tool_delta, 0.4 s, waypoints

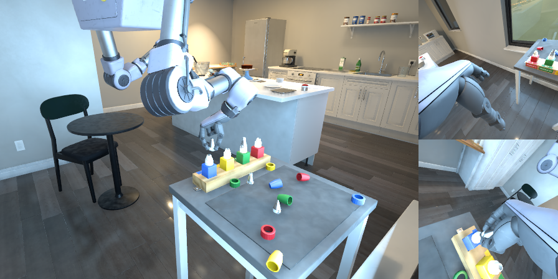R 9 336 791, 0 100 1, -93 0 37, 16, tips 15 30 124, 21 59 125, 5 62 125, -12 43 56, -28 40 51. L -118 201 1298, 9 95 -31, -98 3 -19, 96, tips 15 12 123, 26 -105 124, 5 -106 125, -16 -106 122, -40 -102 103. Base. Camera 1347, 0 37 93, 100 -1 0

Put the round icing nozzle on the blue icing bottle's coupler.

R499508509500501500485t502512497i499494498m500492497r500500500l500500501 L500500500 B500500500
